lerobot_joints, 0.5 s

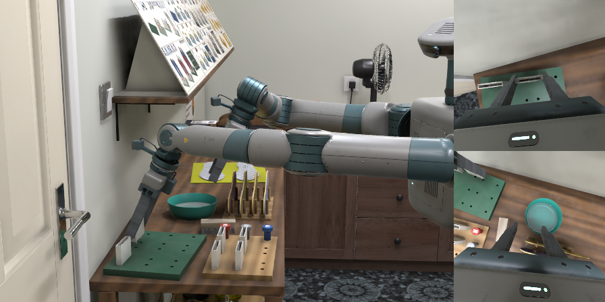R joints 88 50 -69 117 73 -101 71, 634 -283 948, 42 -7 -91, -16 -99 0, 64. L joints 95 -6 -96 38 88 -66 23, 865 -84 873, 39 -15 -91, -37 -93 0, 68. Torso joints 563. Base. Camera 931 1587 1446, -17 -96 -22, -98 18 -1
{"right_j1.pos": 87.6, "right_j2.pos": 49.7, "right_j3.pos": -68.6, "right_j4.pos": 116.6, "right_j5.pos": 72.6, "right_j6.pos": -101.0, "right_j7.pos": 70.6, "right_grip.pos": 50, "left_j1.pos": 94.8, "left_j2.pos": -5.8, "left_j3.pos": -96.3, "left_j4.pos": 37.8, "left_j5.pos": 88.3, "left_j6.pos": -66.5, "left_j7.pos": 23.5, "left_grip.pos": 53, "t1.pos": 562.5, "forward.pos": 0.0, "left.pos": 0.0, "turn_left.pos": 0.0}

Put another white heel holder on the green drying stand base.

{"right_j1.pos": 87.6, "right_j2.pos": 49.7, "right_j3.pos": -68.6, "right_j4.pos": 116.5, "right_j5.pos": 72.6, "right_j6.pos": -101.0, "right_j7.pos": 70.6, "right_grip.pos": 50, "left_j1.pos": 94.6, "left_j2.pos": -5.4, "left_j3.pos": -96.5, "left_j4.pos": 38.7, "left_j5.pos": 87.9, "left_j6.pos": -66.2, "left_j7.pos": 24.1, "left_grip.pos": 45, "t1.pos": 562.6, "forward.pos": 0.0, "left.pos": 0.0, "turn_left.pos": 0.0}
